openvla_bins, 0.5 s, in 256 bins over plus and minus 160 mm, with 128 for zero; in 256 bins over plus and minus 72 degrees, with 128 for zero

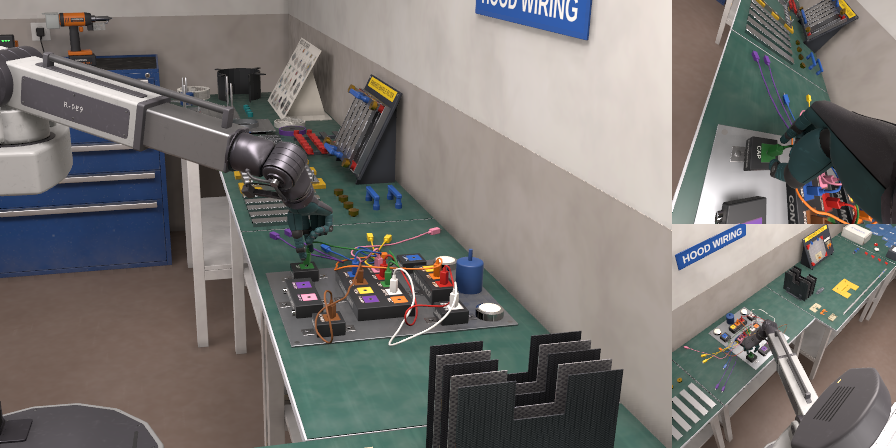R -60 53 1722, 7 96 27, 30 -28 91, 15, tips 15 25 122, 15 70 123, 5 41 95, -9 32 78, -19 32 70. Base. Camera 678, 0 -95 -33

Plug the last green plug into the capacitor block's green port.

128 111 122 128 128 128 33 128 128 128 128 128 128 129 124 122 128 128 128 128 128 128 128 128 128
